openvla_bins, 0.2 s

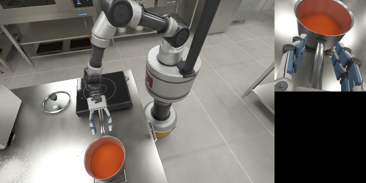R -173 181 683, 19 98 -6, -97 18 -14, 65. Camera 1604, 0 -63 -77

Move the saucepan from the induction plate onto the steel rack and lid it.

121 109 116 131 135 131 137
